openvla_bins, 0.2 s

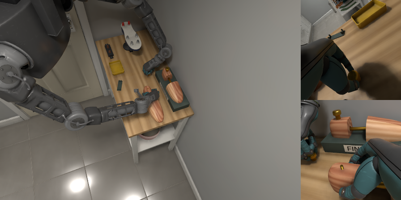R -9 -50 1268, -27 -18 95, 93 -30 21, 46, tips 16 13 125, 21 73 125, 4 74 125, -13 74 121. L -13 -188 1353, -4 49 87, 93 -30 21, 11, tips 15 -28 124, 16 -63 125, 6 -44 72, -10 -40 64. Base. Camera 1108, 4 -50 -87

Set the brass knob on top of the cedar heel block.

128 128 128 128 128 128 83 128 128 128 128 128 128 128 128 128 128 128 128 128 128 128 128 128 128 0 128 128 128 128 128 128 128 128 126 128 128 126 128 128 128
